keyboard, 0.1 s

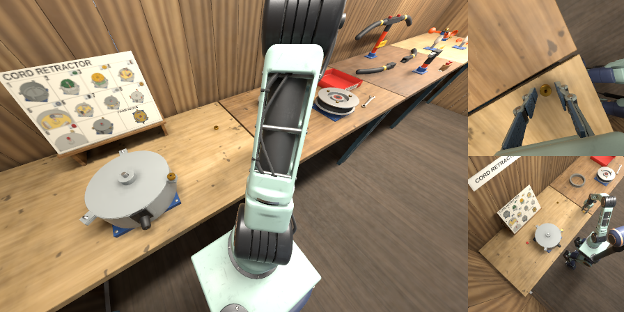R 163 584 497, 0 100 0, 30 0 -95, 46. Base. Camera 1461, 0 77 64, 100 0 0

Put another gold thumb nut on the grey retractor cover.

-
